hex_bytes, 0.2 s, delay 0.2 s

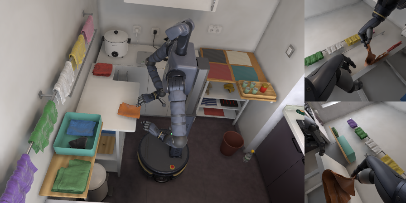R 6 1282 1149, -77 62 -16, -42 -68 -61, 0, tips 4 47 123, 18 46 124, 6 46 62, -10 43 56, -22 42 51. L 60 1371 1025, -81 43 40, 39 90 -19, 31, tips 15 -15 124, 15 -78 125, 7 -44 74, -10 -40 66, -21 -39 60. Base. Camera 1370, 7 73 68, 100 -9 0

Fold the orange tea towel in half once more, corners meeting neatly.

7E478282A78C85C8B1FFF800800800800800800800800800800800800800800800800800800800800800AD3800800800800800800800800800800800800800800800800800800
